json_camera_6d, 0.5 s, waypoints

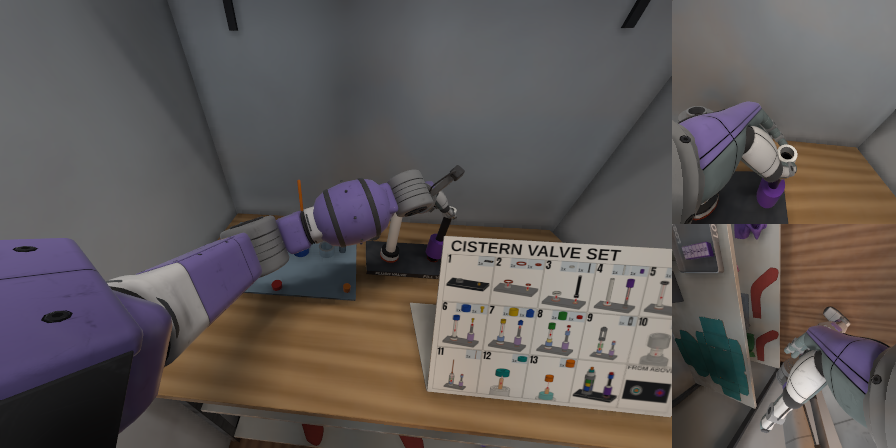R 121 586 321, -75 -30 59, 22 74 64, 96, tips 15 -12 123, 21 106 124, 4 106 125, -13 107 122. L 286 -36 572, 77 47 43, 6 62 -79, 15, tips 15 -25 124, 15 -67 126, 7 -44 64, -10 -42 57. Base. Head 35 37. Camera 1337, 0 -79 -61
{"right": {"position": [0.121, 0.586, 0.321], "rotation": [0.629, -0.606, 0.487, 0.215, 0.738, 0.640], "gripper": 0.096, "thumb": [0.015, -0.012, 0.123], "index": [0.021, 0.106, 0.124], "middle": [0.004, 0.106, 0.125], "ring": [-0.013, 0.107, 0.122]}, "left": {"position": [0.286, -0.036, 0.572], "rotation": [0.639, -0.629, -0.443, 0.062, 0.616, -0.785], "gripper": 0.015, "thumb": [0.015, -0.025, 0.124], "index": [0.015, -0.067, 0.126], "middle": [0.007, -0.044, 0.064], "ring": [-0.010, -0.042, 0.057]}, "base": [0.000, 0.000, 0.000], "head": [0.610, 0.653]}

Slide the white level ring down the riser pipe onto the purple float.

{"right": {"position": [0.121, 0.586, 0.321], "rotation": [0.629, -0.606, 0.487, 0.215, 0.738, 0.640], "gripper": 0.096, "thumb": [0.015, -0.012, 0.123], "index": [0.021, 0.106, 0.124], "middle": [0.004, 0.106, 0.125], "ring": [-0.013, 0.107, 0.122]}, "left": {"position": [0.288, -0.030, 0.577], "rotation": [0.741, -0.554, -0.379, 0.060, 0.617, -0.785], "gripper": 0.000, "thumb": [0.015, -0.034, 0.122], "index": [0.016, -0.058, 0.124], "middle": [0.007, -0.044, 0.064], "ring": [-0.010, -0.041, 0.058]}, "base": [0.000, 0.000, 0.000], "head": [0.609, 0.653]}
